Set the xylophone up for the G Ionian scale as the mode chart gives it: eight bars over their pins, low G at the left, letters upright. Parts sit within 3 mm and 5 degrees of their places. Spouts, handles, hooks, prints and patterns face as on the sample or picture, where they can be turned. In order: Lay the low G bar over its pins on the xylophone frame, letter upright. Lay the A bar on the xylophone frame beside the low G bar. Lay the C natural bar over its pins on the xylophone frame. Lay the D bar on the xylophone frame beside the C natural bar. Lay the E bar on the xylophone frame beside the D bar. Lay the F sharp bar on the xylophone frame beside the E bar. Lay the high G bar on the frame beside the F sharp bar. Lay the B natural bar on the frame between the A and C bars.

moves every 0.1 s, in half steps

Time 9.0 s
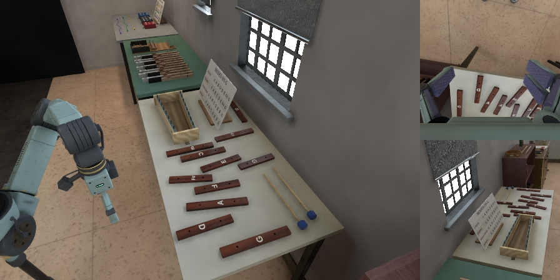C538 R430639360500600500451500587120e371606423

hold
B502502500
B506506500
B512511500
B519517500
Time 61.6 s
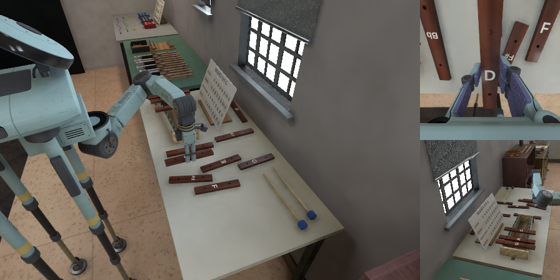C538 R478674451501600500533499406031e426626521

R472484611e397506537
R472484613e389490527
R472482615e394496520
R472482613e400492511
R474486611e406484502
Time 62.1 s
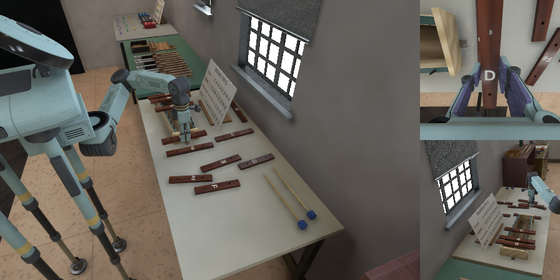C538 R470670481500600500533500406031e398627529

R472488613
R472492611e422494495
R472494615e427486490
R472496611e441494491
R472498613
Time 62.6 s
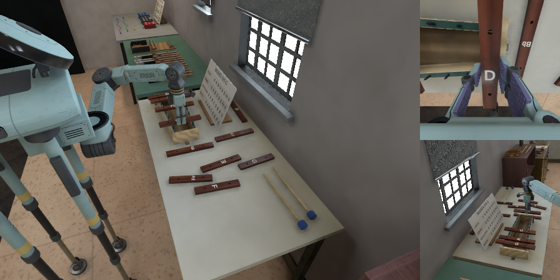C538 R463668511500600500533499406031e377625527

R472502611e459500492
R472502613e462484486
R473500607e473490491
R476502603
R479506586
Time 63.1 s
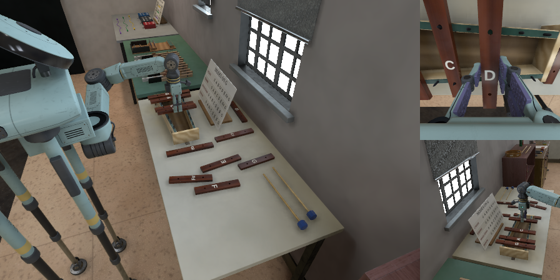C538 R456669539500600499533499406031e368625526

R484508564
R490508539
R496508520
hold
R502502500
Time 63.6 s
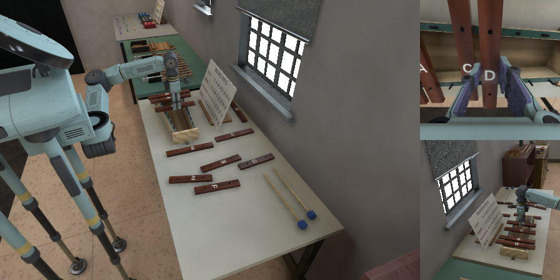C538 R454670546500600500533500406031e368627526

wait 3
R500500500
R500504498
R500510498
R500512500
R500512500
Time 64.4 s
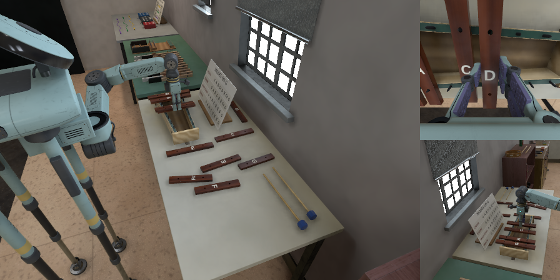C538 R454672546500600500533500406031e367628526

R500510500
R500510500
R500512500
R498512500
R500512500
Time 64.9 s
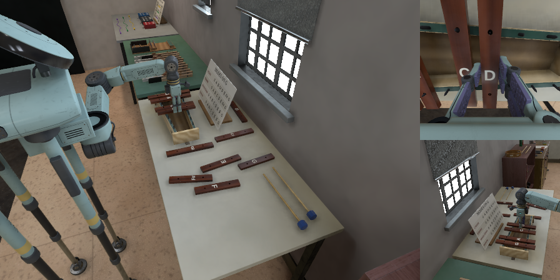C538 R454675546500600500533500406031e367629526

R500510500
R500510500
R500506500
hold
hold
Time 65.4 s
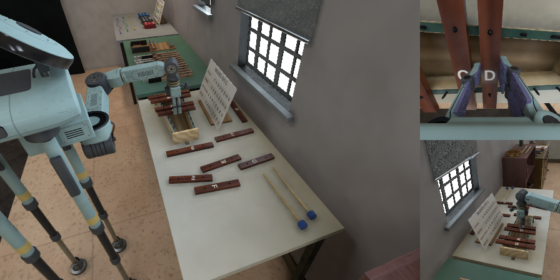C538 R454678546500600500533500406031e367630527

R500500500500500500510
R500500500500500500507
hold
hold
hold
R500498500
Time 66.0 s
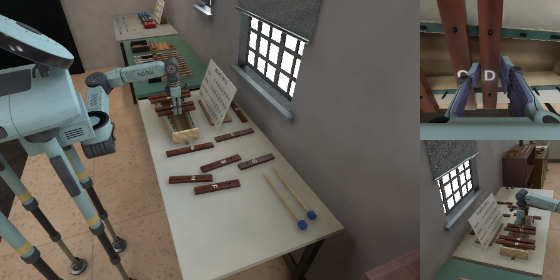C538 R454678546500600500533500406038e367630527

R500494500
R500484498
R501474496
R505470485
R512470468500498500500
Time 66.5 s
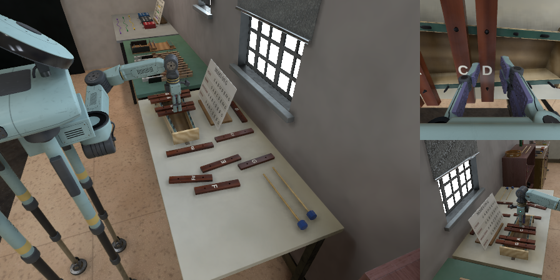C538 R454673545500600500533500406038e367628526

R522476441
R528482418500498500500
R535492401
R541498392500496500500
R543500392
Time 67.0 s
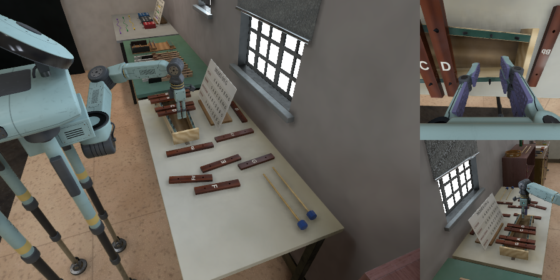C538 R464669520500600501536501407038e373622526

R543500394498498500500
R545500393498498500500
R550502391498496500500
R550508398
R552514400498498500500e586502500
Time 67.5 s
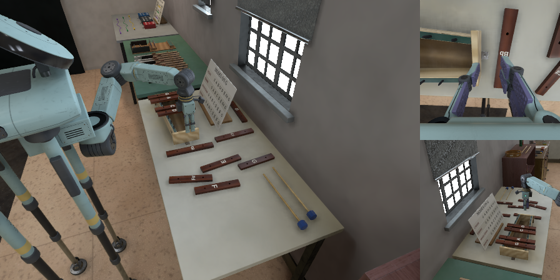C538 R476670492500600501538501408038e390616525

R555524405498496500500e599526503
R559532407e600524497
R564538411498498500500e603512485
R569538418500498500500e603506475
R578540425500496500500
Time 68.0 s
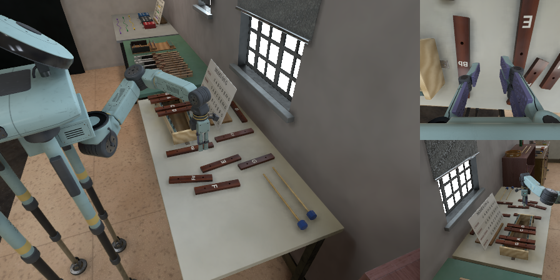C538 R493679468499600500541501409038e417620522

R586542437
R582540457498498498500
R579536472
R562530487500498498500
R541520498
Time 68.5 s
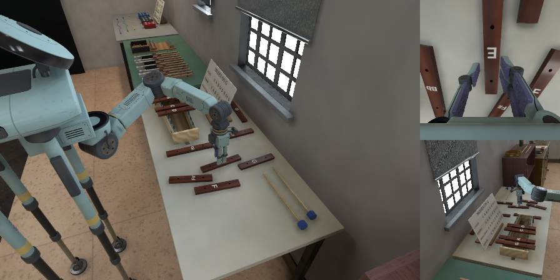C538 R511688459499600500543501410038e439624513

R520508502
R507502503
R502500502
hold
R500500500498500500512
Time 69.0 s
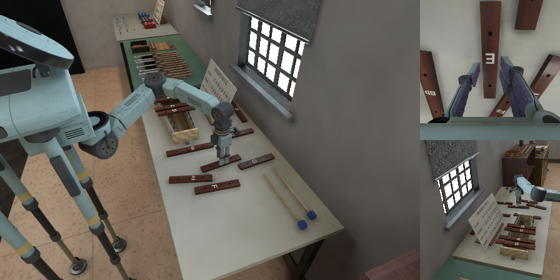C538 R513689459500600500543500410038e440625512

R500504500
R500510500
R500520500
R500528500
R500526500
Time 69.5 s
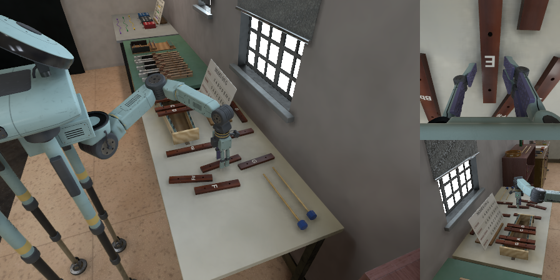C538 R513693460500600500543500410050e441627513

R500518500
hold
R500502500
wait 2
R500500500500500500460
R500500500500500500460
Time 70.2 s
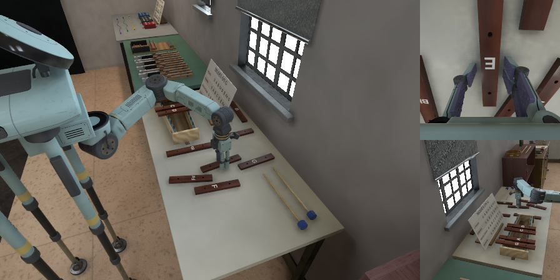C538 R513695459500600500543500410048e441628513

R500500500500500500460
R500500500500500500460
R500500500500500500462
hold
hold
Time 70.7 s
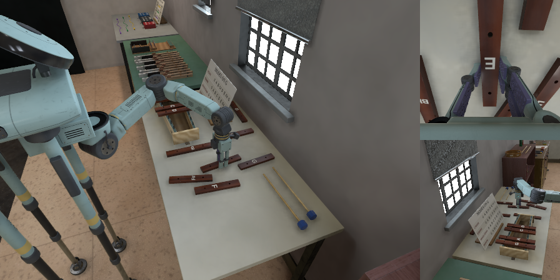C538 R513695459500600500543500410031e441628513

hold
hold
hold
R500498500
R500492500
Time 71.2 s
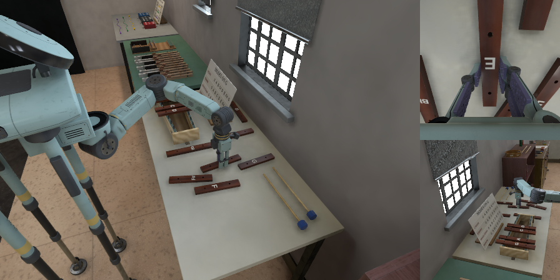C538 R513695459500600500543500410031e441628513

R500486500
R500480500
R500482500
R500490500
hold
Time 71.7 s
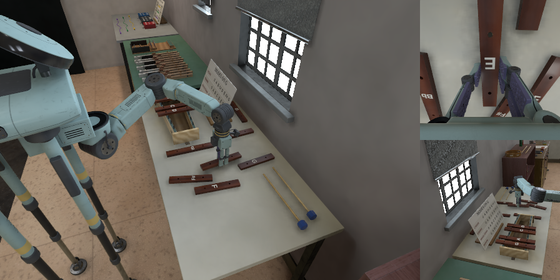C538 R513691459500600500543500410031e440626513

hold
R497490506500506500500
R492480511500514500500
R486468520500524500500
R481460527500532500500
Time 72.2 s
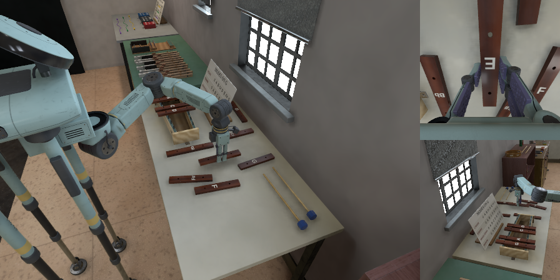C538 R511686462500600500530500405031e438625514

R477460532500538500500
R475466532500538500500
R475470532502540500500
R476472530502540500500
R478472530500540500500
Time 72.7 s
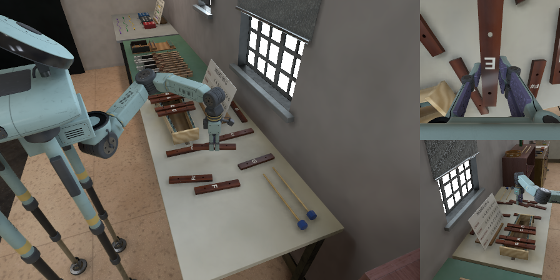C538 R505678471500600500495500400031e429623519

R477472532500540500500
R475472534500540500500
R475474534500540502500
R475474532500540502500
R478476530500540500500
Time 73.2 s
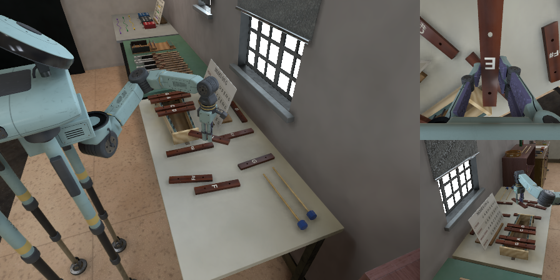C538 R499670480500600500459500409031e421624522

R475480532502540500500
R475488532500538500500
R477494532500538500500
R477498532500540500500e469506510
R477500532502540502500e466490506
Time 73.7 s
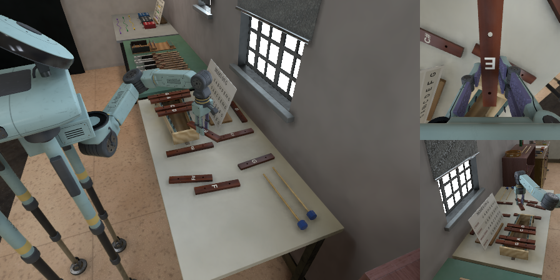C538 R493668487501600500431500427031e413626526

R475500532502540502500e466492506
R476500530500540500500
R475500532500540500500
R475500532500538500500e465492503
R477498532500540500500e461482501
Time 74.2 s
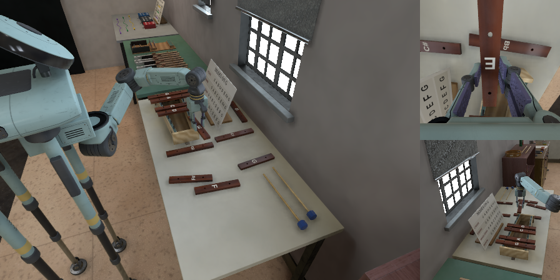C538 R486668497500600500409500460031e404626528

R475498532500540500500
R475500532500540500500
R475500534500540500500e465494501
R477500532500540502500e466484497
R475498532502540500500e469496500
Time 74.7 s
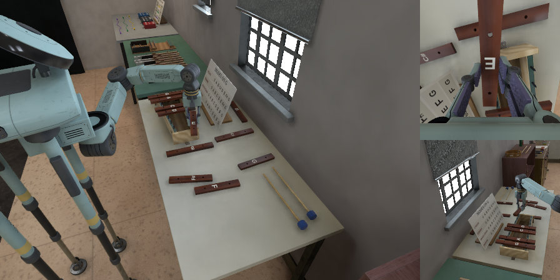C538 R480668504500600500400500492031e395624528

R477500532500540500500e473514505
R477500532500540500500e471508503
R475500532500540500500e466488495
R475500532502540500500e468488496
R476498530500538500500e473506501
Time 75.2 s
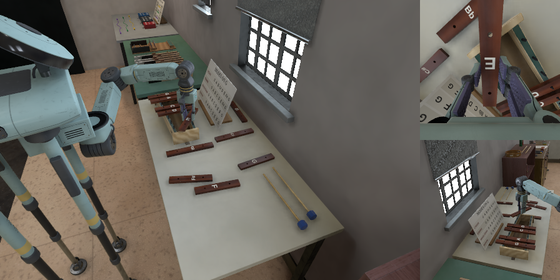C538 R473668514500600500405500532031e387625528

R475500532500540500500e475516503
R477500532500540500500e474500497
R477500532502540502500e471484492
R475498532502540502500e473492495
R475498532500540500500e476508499
